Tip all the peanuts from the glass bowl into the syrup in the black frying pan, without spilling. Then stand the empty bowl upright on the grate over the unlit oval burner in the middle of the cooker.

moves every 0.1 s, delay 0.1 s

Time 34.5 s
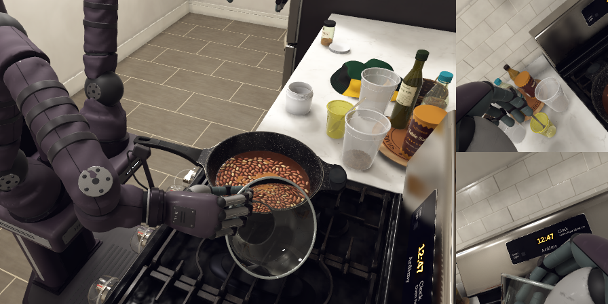C540 R507629374567543561574473438000t521538638i521554642m505545637r489545634l472549620e398571414 L518586503500600500409500541114t515524637i521391641m504391640r487390636l472389618e415569536

R497521493475495491500
R497521495476496491500t492522491
R497522497476496491500
R497523499476496491500t491522491
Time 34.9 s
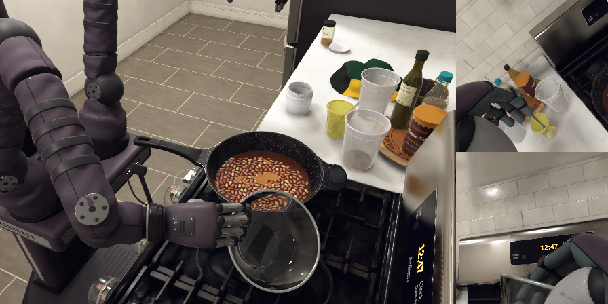C540 R507637371568552551573451453000t521538638i521554642m505545637r489545634l472549620e404574412 L518586503500600500409500541114t515524637i521391641m504391640r487390636l472389618e415569536

R497524501475497491500
R498526502475497491500e521512503
R498527502475498491500t489522490i499481491e523513504
R498527502475498491500
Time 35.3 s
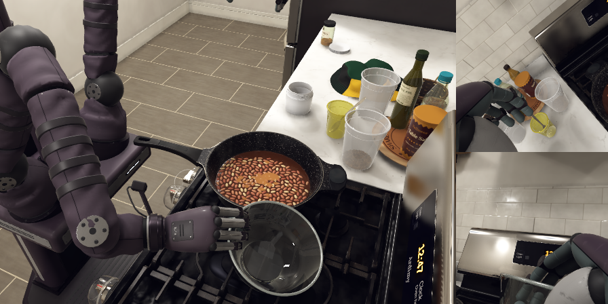C540 R506646371571558538569434472000t521538638i521554642m505545637r489545634l472549620e410577412 L518586503500600500409500541114t515524637i521391641m504391640r487390636l472389618e415570536

R498525502478498492500
R498521502482498493500
R498513501488499495500t487522490i497483492m500495497l502500500
hold
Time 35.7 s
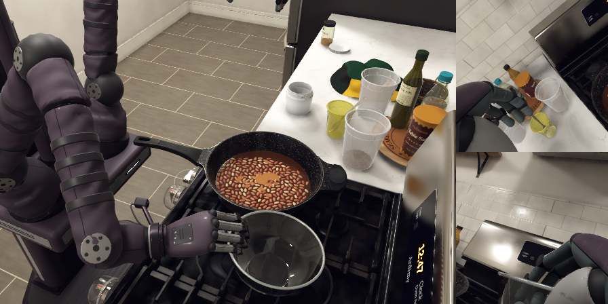C540 R507655370575560526564424490000t521538639i523554642m505545638r489545634l472549620e417581413 L518586503500600500409500541114t515524637i521391641m504391640r487390636l472389618e415569536

R498501500
Ri498481491
hold
hold
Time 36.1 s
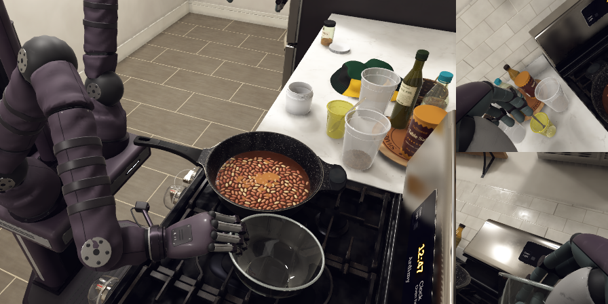C540 R506656370576560524563423492000t520538638i521554642m505545638r489545634l474550620e418582413 L518586503500600500409500541114t515524637i521391641m504391640r487390636l472389618e415569536

hold
Rl499500500
R499499501
hold
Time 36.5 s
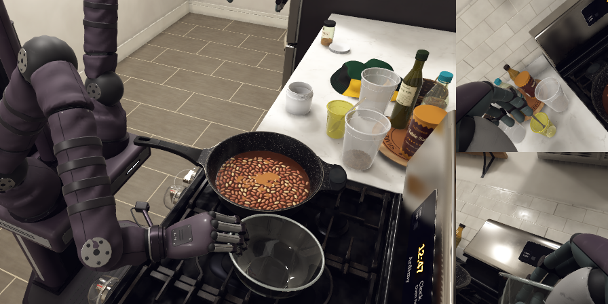C540 R506656370576560524563423492000t520538638i521554642m505545638r489545634l474550620e418582413 L518586503500600500409500541114t515524637i521391641m504391640r487390636l472389618e415569536

hold
hold
hold
hold
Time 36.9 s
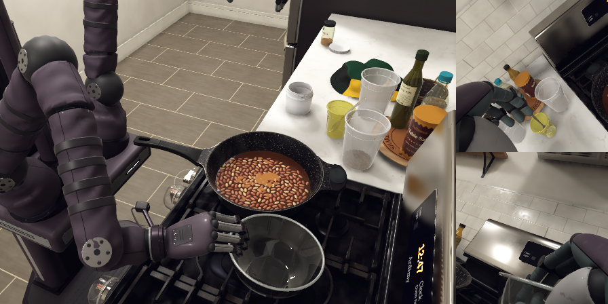C540 R507656371576560524563423492000t520538638i521554642m505545638r489545634l473550620e418582413 L518586503500600500409500541114t515524637i521391641m504391640r487390636l472389618e415569536

hold
hold
hold
hold
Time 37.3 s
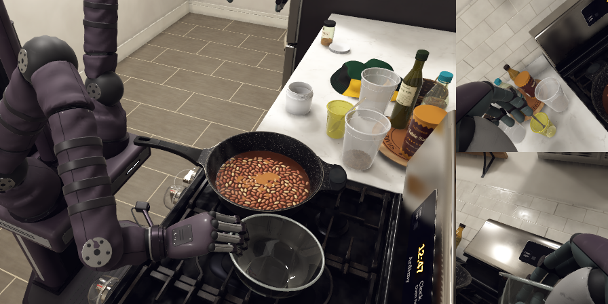C540 R507656371576560524563423492000t520538638i521554642m505545638r489545634l473550620e418582413 L518586503500600500409500541114t515524637i521391641m504391640r487390636l472389618e415569536

hold
hold
hold
Ri499480490m500495497
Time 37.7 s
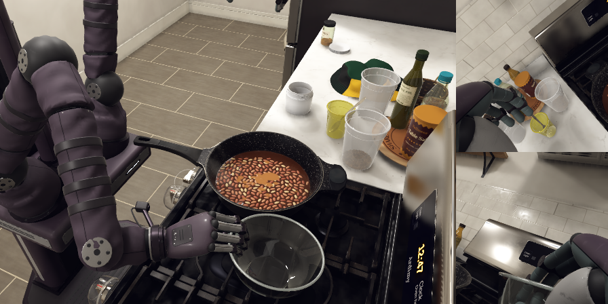C540 R507656371576560524563423492000t520538638i521554642m505545638r489545634l473550620e418582413 L518586503500600500409500541114t515524637i521391641m504391640r487390636l472389618e415569536

hold
hold
Ri497483492l501499500
R499500501500500498500
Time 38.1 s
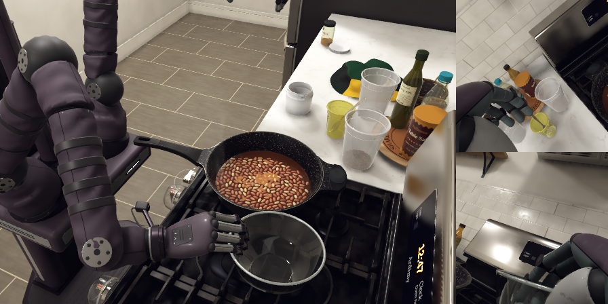C540 R507656371576560524563423492000t520537639i523553641m504545638r489545634l473550620e418582413 L518586503500600500409500541114t515524637i521391641m504391640r487390636l472389618e415569536

R499504503502500495500
R499509506504500493500i499481490
R498512508505500491500
R498513507505500490500
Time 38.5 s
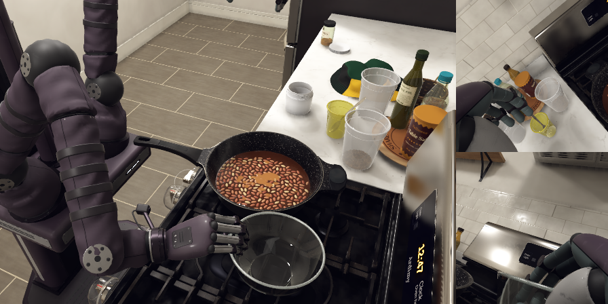C540 R507658372579556526560421490000t519537639i522553641m504545638r489545634l474550620e420583412 L518586503500600500409500541114t515524637i521391641m504391640r487390636l472389618e415569536

R498514507505500490500i497483492m500496498
R499515505504500492500
R499515504503500495500
R499513501i498481491l499499499
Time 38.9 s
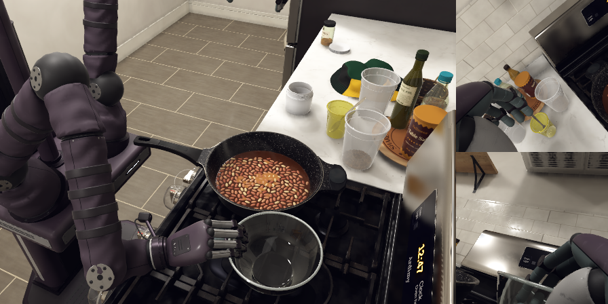C540 R507663374583547529553416485000t519537639i521554642m504545638r489545634l474550620e424587407 L518586503500600500409500541114t515524637i521391641m504391640r487390636l472389618e415569536

R498510501
R498506500
Ri499480490l500501500
hold
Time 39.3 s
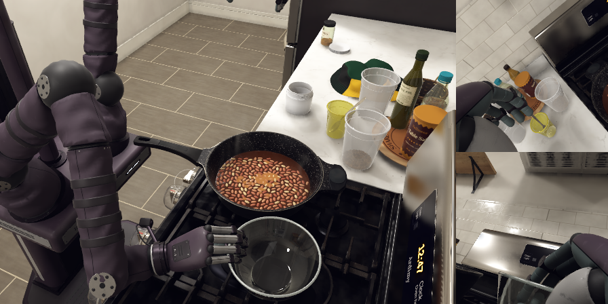C540 R507666375584546529552416484000t518537638i520554642m504545638r489545634l473549619e427590406 L518586503500600500409500541114t515524637i521391641m504391640r487390636l472389618e415569536

R499499500
hold
hold
hold
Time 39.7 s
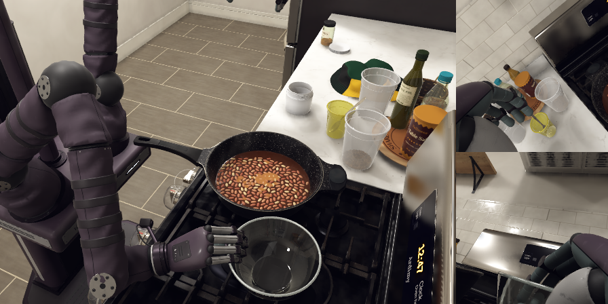C540 R507667375584546529552416484000t518537638i520553642m504545638r489545634l473550619e427591406 L518586503500600500409500541114t515524637i521391641m504391640r487390636l472389618e415569536

R499499500500500500500t495514495i500488494m500497498
Rt499502499i500498499m500499499
Rt500498500i500502500m500502500r500502500l500502500
Rt499496500i499504500m500504500r500504500l500503500
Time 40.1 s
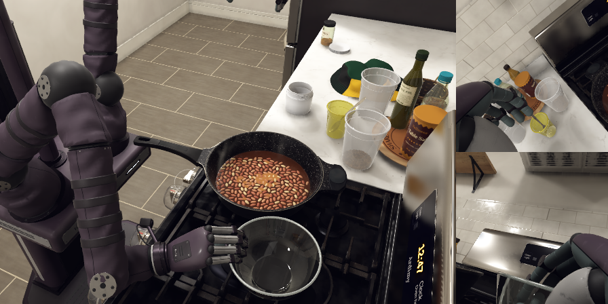C540 R507666375584546529552416484000t520536638i520554642m504546638r489545634l473550619e427591406 L518586503500600500409500541114t515524637i521391641m504391640r487390636l472389618e415569536

Rt498492500i500507499m500509500r500510501l500506500
Rt496481501i500515499m500515501r499519502l500512501
Rt497484501i501509500m500515502
Rt498491501m500510502r499510501l499510501
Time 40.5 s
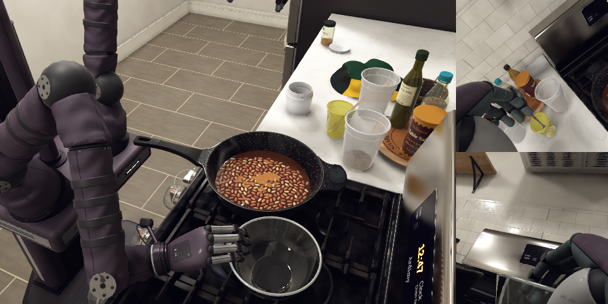C540 R507666375584546529552416484026t517522639i520567641m504559639r488561635l473561620e427591406 L518586503500600500409500541114t515524637i521391641m504391640r487390636l472389618e415569536

Ri501499500m500505501l499507500
hold
R498496501t499495500i500504500m500506500r500506500l500507500
R495489502i500504500e494494505
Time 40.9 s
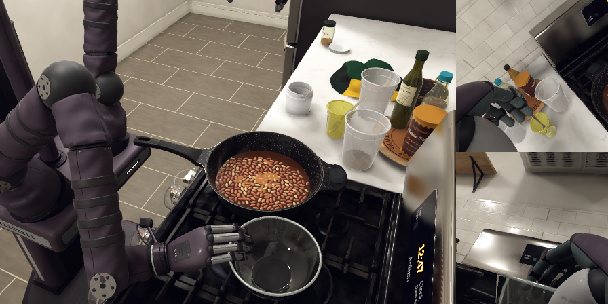C540 R507666375584546529552416484035t516517640i521567641m504567641r487567636l472569620e427591406 L518586503500600500409500541114t515524637i521391641m504391640r487390636l472389618e415569536

R492480504l500504500e487486508
R488470506t500499500e478479510
R484464507
R479461507
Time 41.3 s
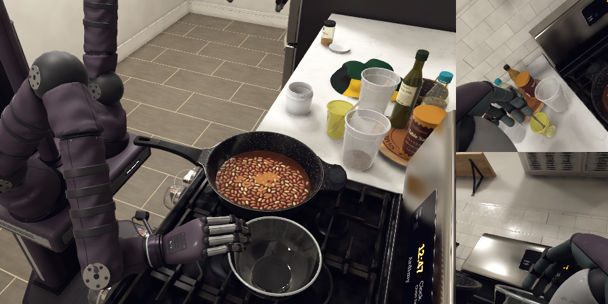C540 R505660376584546529552416484044t515512640i521571641m504572641r487572636l472574620e424587408 L518586503500600500409500541114t515524637i521391641m504391640r487390636l472389618e415569536

R474459505t500491500i500509500m500509500r500509500l500509500
R467459502t500481500i500521500m500519500r500520500l500519500
R461458499t500471499i500530499m500523501r500529500l500529500e444471502
R458459498t500474498i500528500m500528500r500523500l500526497e440474501
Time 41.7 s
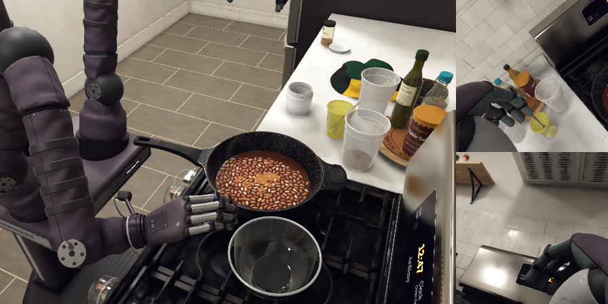C540 R496647377584546529552416484074t515498640i521587641m504586641r487588636l472590621e410577410 L518586503500600500409500541114t515524637i521391641m504391640r487390636l472389618e415569536

R460463498t500484497i500516499r500516499e443478501
R466470498t500493498r500508500e451484501
R475479498l500501500
R485487498i500501500
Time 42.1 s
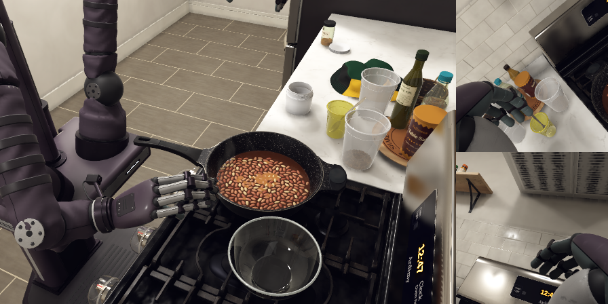C540 R484635377584546529552416484114t515476637i521609640m504609641r487609636l472611618e391569411 L518586503500600500409500541114t515524637i521391641m504391640r487390636l472389618e415569536

hold
R497497500
hold
hold
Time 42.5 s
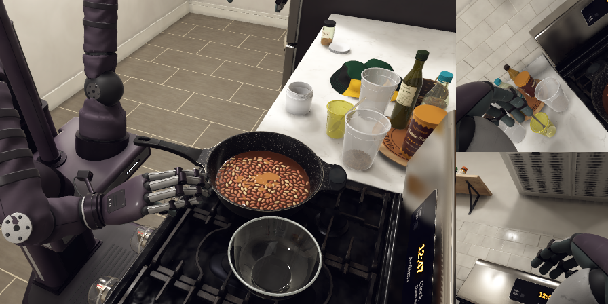C540 R482633376584546529552416484114t515475637i521610640m504609641r487610636l472611618e386567412 L518586503500600500409500541114t515524637i521391641m504391640r487390636l472389618e415569536

hold
hold
hold
hold
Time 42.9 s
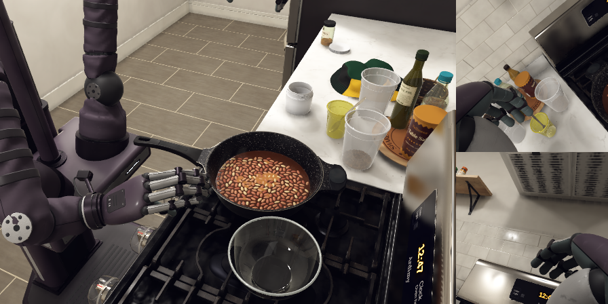C540 R482633377584546529552416484114t515475637i521610640m504609641r487610636l472611618e386567412 L518586503500600500409500541114t515524637i521391641m504391640r487390636l472389618e415569536

hold
hold
hold
hold
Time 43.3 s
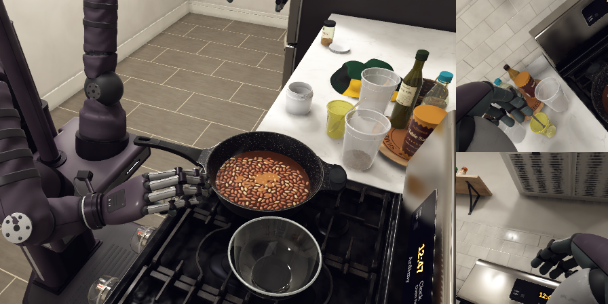C540 R482633377584546529552416484114t515475637i521610640m504609641r487610636l472611618e386567412 L518586503500600500409500541114t515524637i521391641m504391640r487390636l472389618e415569536

hold
hold
hold
hold
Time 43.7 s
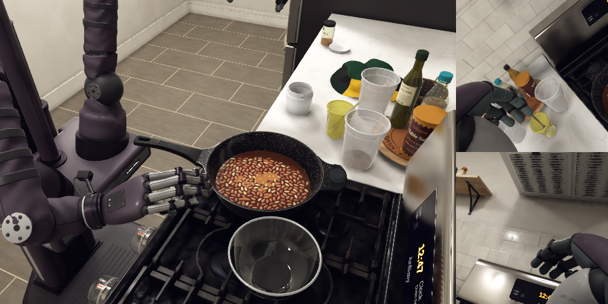C540 R482633377584546529552416484114t515475637i521610640m504609641r487610636l472611618e386567412 L518586503500600500409500541114t515524637i521391641m504391640r487390636l472389618e415569536

hold
hold
hold
hold
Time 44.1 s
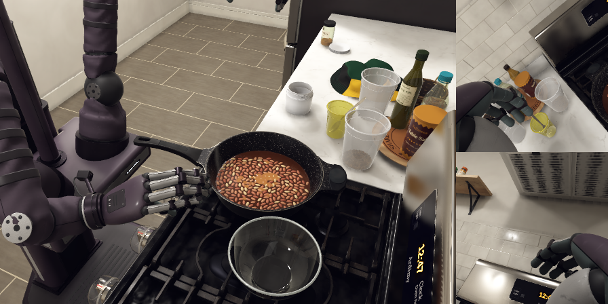C540 R482633377584546529552416484114t515475637i521610640m504609641r487610636l472611618e386567412 L518586503500600500409500541114t515524637i521391641m504391640r487390636l472389618e415569536

hold
hold
hold
hold
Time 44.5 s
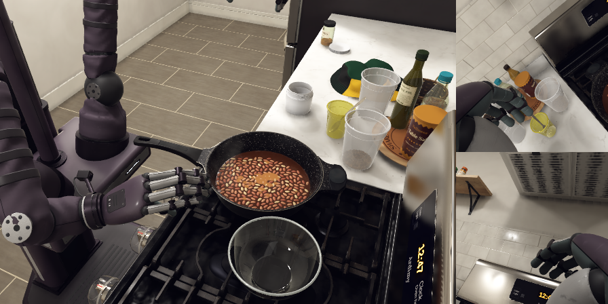C540 R482633377584546529552416484114t515475637i521610640m504609641r487610636l472611618e386567412 L518586503500600500409500541114t515524637i521391641m504391640r487390636l472389618e415569536

hold
hold
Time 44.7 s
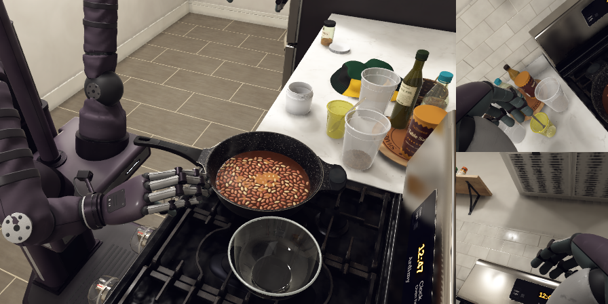C540 R482633377584546529552416484114t515475637i521610640m504609641r487610636l472611618e386567412 L518586503500600500409500541114t515524637i521391641m504391640r487390636l472389618e415569536

hold
hold
hold
hold
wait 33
done
